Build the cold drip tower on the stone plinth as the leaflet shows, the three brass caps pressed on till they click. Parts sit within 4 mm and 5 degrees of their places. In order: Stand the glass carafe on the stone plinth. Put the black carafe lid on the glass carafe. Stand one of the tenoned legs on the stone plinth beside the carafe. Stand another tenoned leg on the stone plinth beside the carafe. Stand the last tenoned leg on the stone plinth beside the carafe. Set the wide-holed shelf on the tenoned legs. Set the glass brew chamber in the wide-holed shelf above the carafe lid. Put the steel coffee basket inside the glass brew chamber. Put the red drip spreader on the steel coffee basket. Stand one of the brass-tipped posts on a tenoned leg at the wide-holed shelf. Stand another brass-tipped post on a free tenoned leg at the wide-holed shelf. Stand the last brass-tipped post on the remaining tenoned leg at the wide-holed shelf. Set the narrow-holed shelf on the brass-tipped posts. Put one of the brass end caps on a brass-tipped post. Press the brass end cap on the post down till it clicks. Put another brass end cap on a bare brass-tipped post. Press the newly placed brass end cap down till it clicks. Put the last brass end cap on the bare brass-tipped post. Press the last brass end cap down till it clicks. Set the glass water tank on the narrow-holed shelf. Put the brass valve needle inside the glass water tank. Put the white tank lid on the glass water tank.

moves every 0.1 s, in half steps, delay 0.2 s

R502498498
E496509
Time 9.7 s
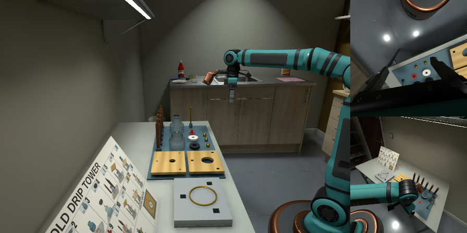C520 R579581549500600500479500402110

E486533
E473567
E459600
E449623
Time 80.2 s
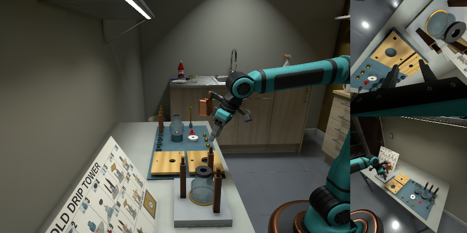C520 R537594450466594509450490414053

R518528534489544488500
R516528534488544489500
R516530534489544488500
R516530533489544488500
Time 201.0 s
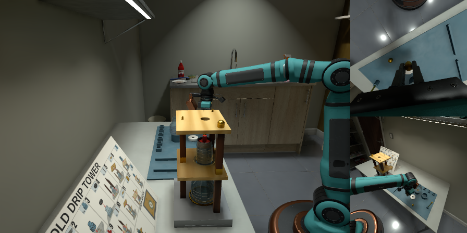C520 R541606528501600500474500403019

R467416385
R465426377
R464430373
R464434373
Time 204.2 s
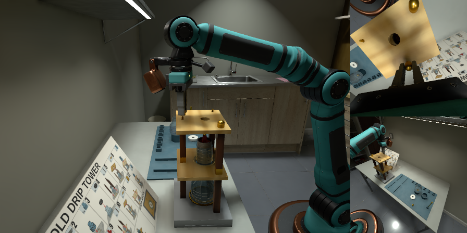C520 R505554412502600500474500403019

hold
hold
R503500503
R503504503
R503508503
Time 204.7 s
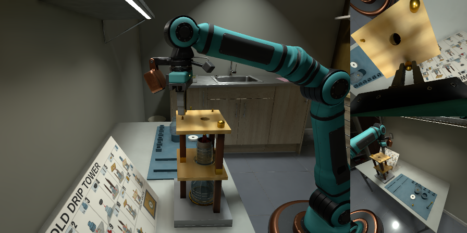C520 R505554412502600500474500403019

R502510501
R502514501
R504516501
R504516501
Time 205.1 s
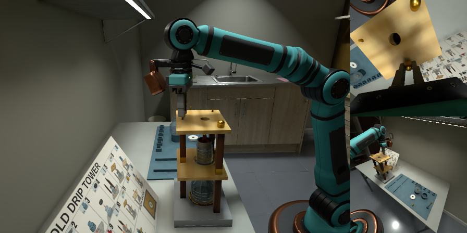C520 R505555412501600500474500403019

R502514501
R502514501
R501518502
R501520502
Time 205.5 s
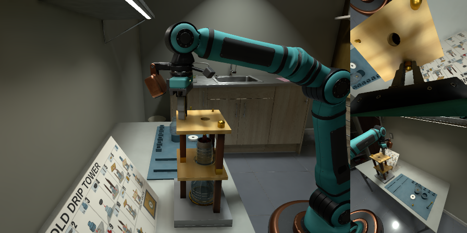C520 R505557412501600500474500403019

R501516502
R502506501
R502498501
R502496501
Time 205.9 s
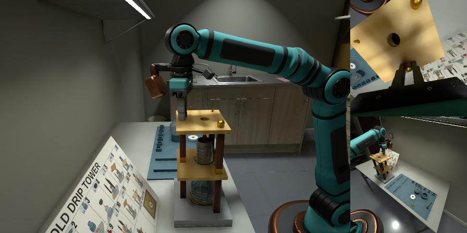C520 R505558412501600500474500403019

hold
hold
hold
R502496501500500500511
hold
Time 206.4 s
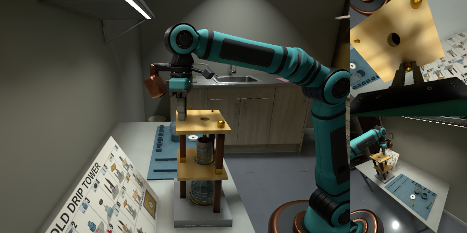C520 R505558412502600500474500403019

hold
hold
R502490501
R502480501
R502470501
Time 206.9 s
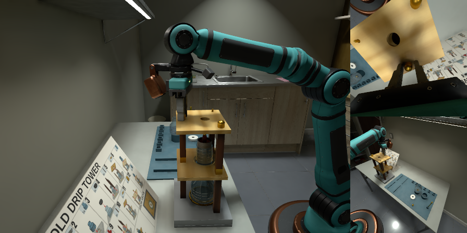C520 R505558412502600500474500403030

R502464501
R503470503
R503480503
hold
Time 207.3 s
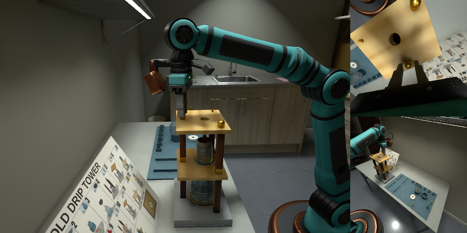C520 R505554412502600500474500403030

R502496501
hold
R502498501498500501470
hold
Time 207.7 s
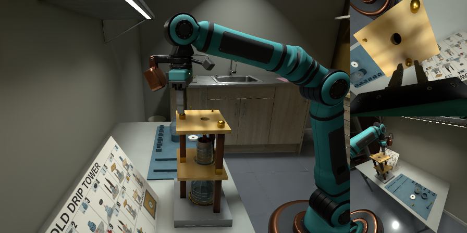C520 R505552412502600500474500403030

hold
hold
R502500501
R502502501
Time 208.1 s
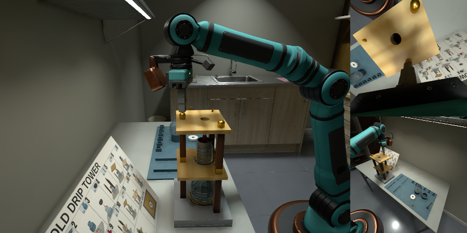C520 R505552412502600499474499403000

R502506501
R502510501
R502514501
R502518501
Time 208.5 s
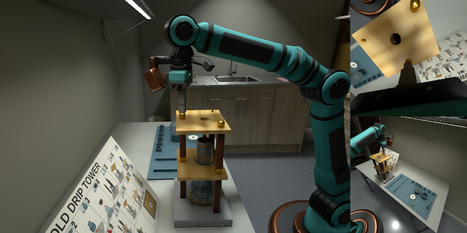C520 R505553412502600499474499403000

R501524502
R499528502
R499528502502500499500
hold
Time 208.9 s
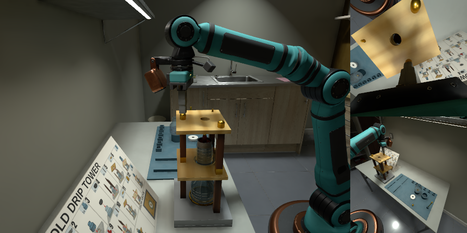C520 R505553412501600499474499403000

hold
hold
R500504500
R501478502
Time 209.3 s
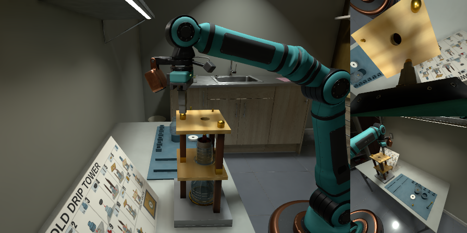C520 R505553413501600500474500403000

R504452514
R513430534
R524444566
R532478595
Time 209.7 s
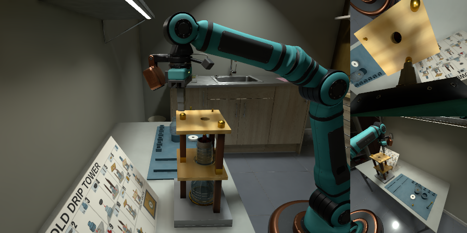C520 R505550413502600500474500403000

R534516613
R537540623
R537556623
R537564623500500500540
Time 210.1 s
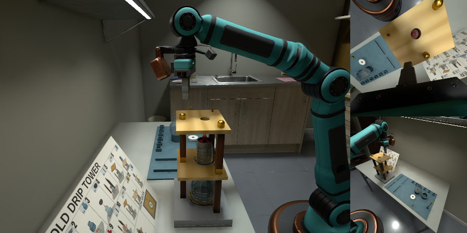C520 R509547429501600500474500403000

R535568623501500502540
R535568623501500502540
R537568623
R537568621
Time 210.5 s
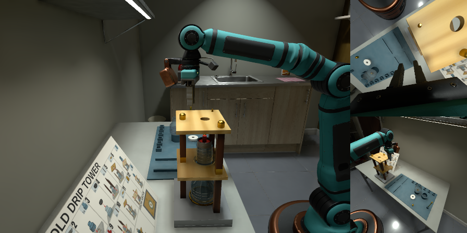C520 R515558449501600499474499403036

R537568621
R535568621
R535568621
R537568621
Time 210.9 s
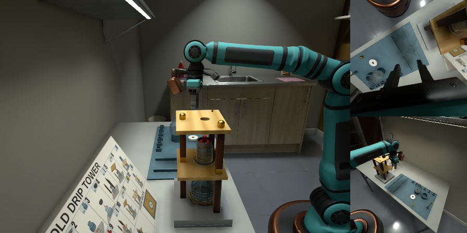C520 R520570469501600499474499403044

R537568621
R535568621
R534568619
R534568619
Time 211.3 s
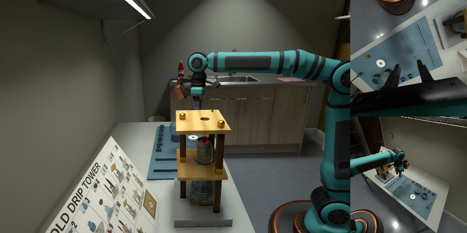C520 R526582490501600499474499403044

R534568619
R536568619
R536568619
R536568619
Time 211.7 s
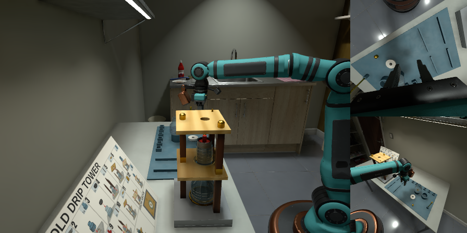C520 R531594510501600499474499403044

R534568619
R534570619
R534572617
R532576611
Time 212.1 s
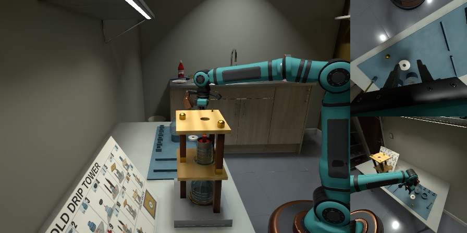C520 R537606530501600499474499403044

R529578594
R522578573
R514566544
R508552523
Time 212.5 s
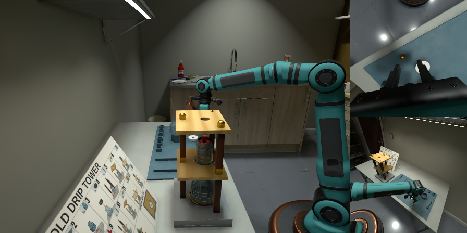C520 R542619548501600499474499403044

R504530507
R502512501
hold
hold
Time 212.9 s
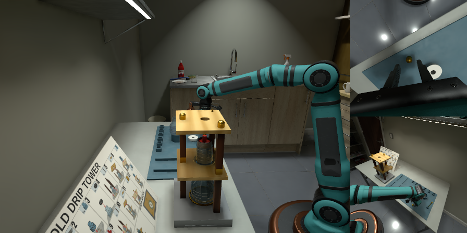C520 R543628553501600499474499403044

hold
hold
R501498496
R500498494
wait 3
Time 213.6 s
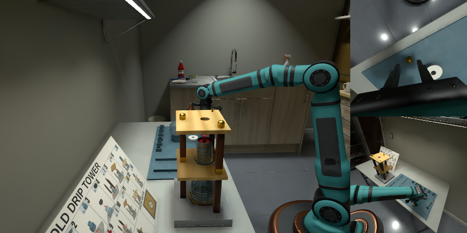C520 R543628552501600499474500403044

R501510498
R501524498
R499540498
R499544498
R499540498
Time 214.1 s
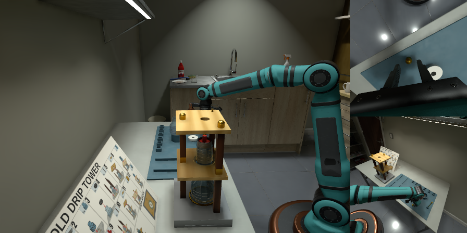C520 R543630552501600499474500403044

R501530498
R501516498
hold
hold
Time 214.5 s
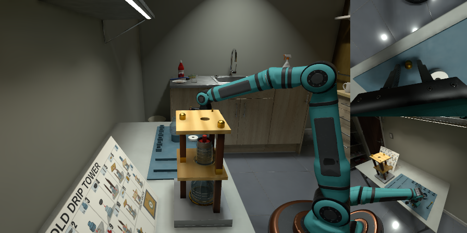C520 R543637552501600499474500403044

hold
R501498498500500500460
R501498498500500500460
R501498498500500500460
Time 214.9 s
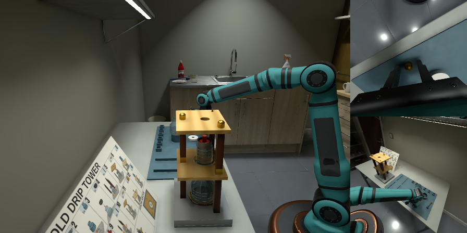C520 R543638552501600499474500403044

R501496498500500500480
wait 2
R501484496
R500462494
R500434477
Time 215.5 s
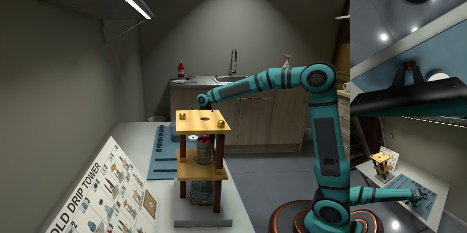C520 R543638552501600499474499403019

R498410453
R494398425
R493398405
R490406393
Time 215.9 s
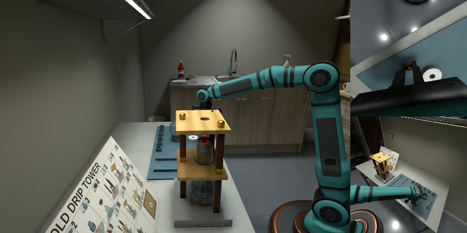C520 R543630549501600499474500403019

R490412387
R491416382
R491418380
R491418380
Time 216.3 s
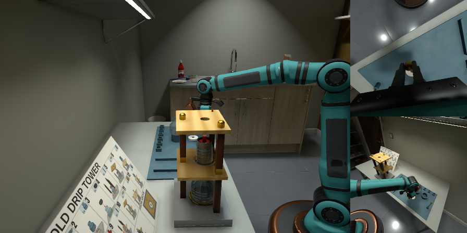C520 R541614533501600500474500403019

R491420380
R491418380
R491420382
R491418382
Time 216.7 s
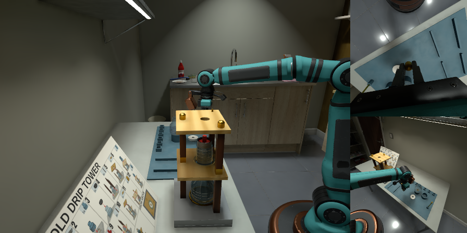C520 R539600513501600500474500403019

R491418382
R491418380
R491418380
R491418380
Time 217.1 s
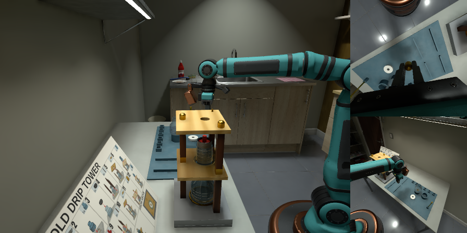C520 R538587493501600500474500403019

R491418382
R491418382
R491420382
R491420382
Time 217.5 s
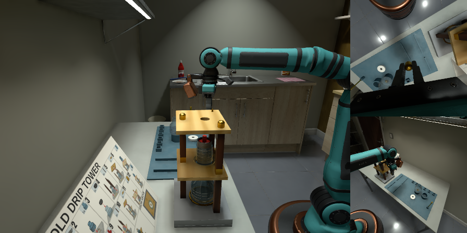C520 R536574473501600500474500403019

R491420382
R491422382
R492426384
R492442392499500498500
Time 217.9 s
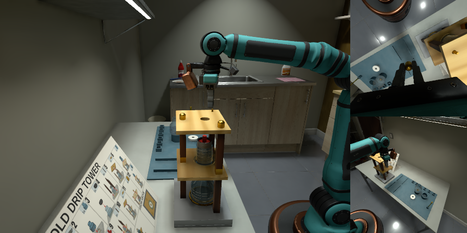C520 R534560454501600500474500403019

R494466406
R496494431
R497516457
R501522481498500501500
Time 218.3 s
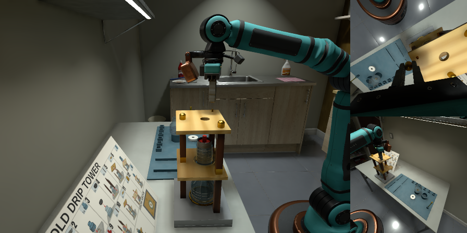C520 R532550435501600500474501403019

R502516493
hold
hold
hold
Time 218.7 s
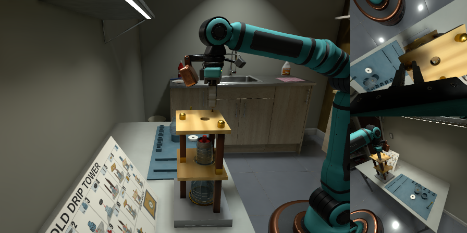C520 R532553430502600500474500403019

hold
hold
hold
R503498505
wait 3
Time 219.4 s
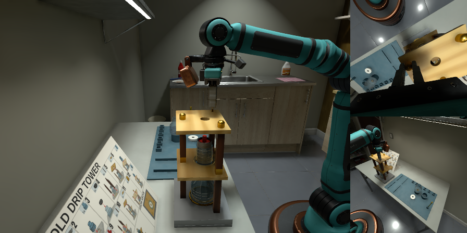C520 R532554430501600499474500403019

hold
R502500501
R501504502
R501508502
R501510502
R502514499
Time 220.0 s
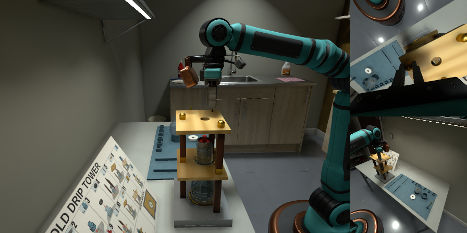C520 R532554430501600499474500403019

R502514499
R502516501
R502516501
R502514501
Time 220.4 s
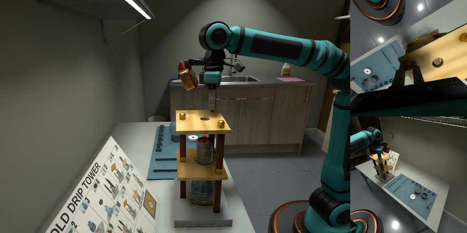C520 R531557430501600499474500403019

R502518499
hold
hold
R501506502
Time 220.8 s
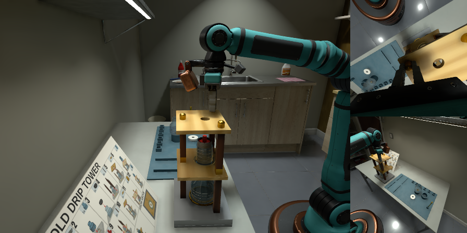C520 R532558430501600499474500403019

R501498502
R502496499
hold
R504496501
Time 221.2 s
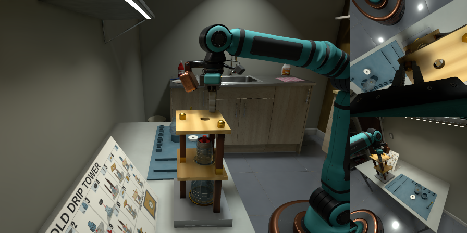C520 R531558430501600499474500403019

hold
R502496501
hold
R502496501500500500511
hold
